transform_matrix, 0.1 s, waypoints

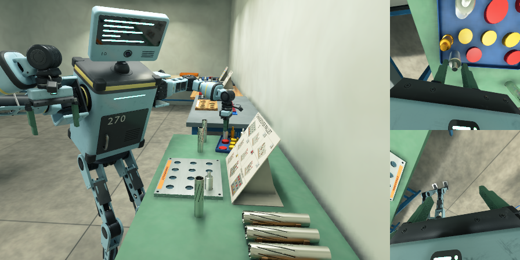R 346 -392 317, 1 1 -100, -1 -100 -1, 110. L 274 620 83, -1 0 -100, 35 -94 0, 32. Base. Camera 1167 -651 542, -64 71 -29, 73 68 2
right matrix: 1.000 -0.011 0.006 0.346 -0.011 -1.000 0.010 -0.392 0.006 -0.010 -1.000 0.317; gripper: 0.110
left matrix: 0.938 0.347 -0.011 0.274 0.347 -0.938 0.000 0.620 -0.011 -0.004 -1.000 0.083; gripper: 0.032
base: 0.000 0.000 0.000

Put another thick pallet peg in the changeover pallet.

right matrix: 1.000 -0.002 0.000 0.346 -0.002 -1.000 0.001 -0.392 0.000 -0.001 -1.000 0.317
left gripper: 0.000
